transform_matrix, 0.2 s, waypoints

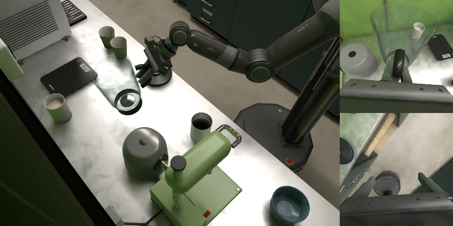R 641 -235 238, 0 0 -100, 0 -100 0, 110. L 741 300 254, 63 32 -71, 45 -89 0, 18. Camera 593 963 1034, 4 -55 -83, -100 -6 -1
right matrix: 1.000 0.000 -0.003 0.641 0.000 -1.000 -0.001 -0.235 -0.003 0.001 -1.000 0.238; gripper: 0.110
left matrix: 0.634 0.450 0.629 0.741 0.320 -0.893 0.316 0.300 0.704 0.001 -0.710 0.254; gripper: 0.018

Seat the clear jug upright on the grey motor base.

right matrix: 1.000 0.000 -0.001 0.641 0.000 -1.000 -0.001 -0.234 -0.001 0.001 -1.000 0.239
left matrix: 0.614 0.462 0.641 0.725 0.320 -0.887 0.333 0.325 0.722 0.001 -0.692 0.287; gripper: 0.000
